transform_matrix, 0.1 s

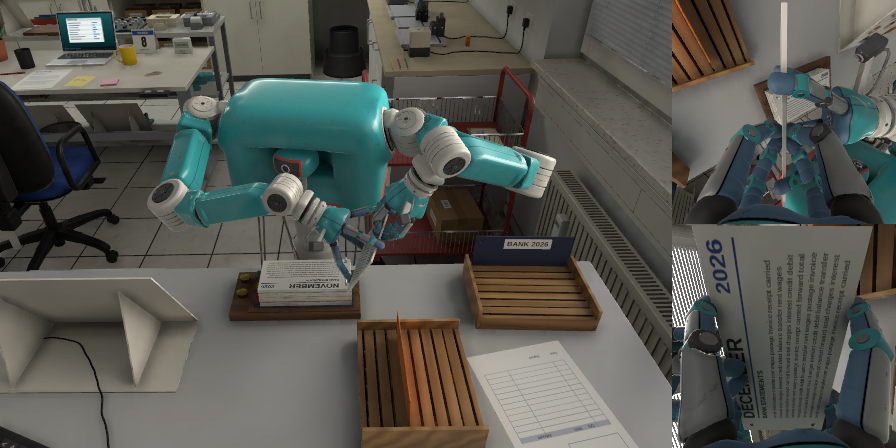R 421 232 953, 8 88 -47, -73 -27 -63, 126, tips 0 -83 117, 81 0 118, 0 81 118, -84 0 116. L 421 247 998, -4 -50 -87, 65 -67 35, 6, tips 0 10 123, 9 0 123, 0 -9 123, -10 0 123. Base. Camera 1230 325 1583, -80 -17 -57, -19 98 -2
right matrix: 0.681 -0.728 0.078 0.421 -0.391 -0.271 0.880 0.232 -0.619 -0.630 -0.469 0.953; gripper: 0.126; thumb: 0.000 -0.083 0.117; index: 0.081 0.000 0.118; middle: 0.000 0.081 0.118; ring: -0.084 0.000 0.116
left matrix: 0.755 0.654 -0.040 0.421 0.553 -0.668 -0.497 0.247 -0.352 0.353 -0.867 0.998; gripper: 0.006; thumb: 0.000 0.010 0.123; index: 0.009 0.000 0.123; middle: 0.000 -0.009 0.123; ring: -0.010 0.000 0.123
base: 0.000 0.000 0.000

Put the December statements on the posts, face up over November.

right matrix: 0.680 -0.729 0.078 0.420 -0.394 -0.274 0.877 0.233 -0.618 -0.627 -0.474 0.951; thumb: 0.000 -0.073 0.122; index: 0.067 -0.001 0.124; middle: -0.001 0.070 0.123; ring: -0.068 -0.001 0.123
left matrix: 0.755 0.654 -0.038 0.421 0.553 -0.668 -0.498 0.248 -0.352 0.355 -0.866 1.003; gripper: 0.008; thumb: 0.000 0.012 0.123; index: 0.011 0.000 0.123; middle: 0.000 -0.011 0.123; ring: -0.012 0.000 0.123
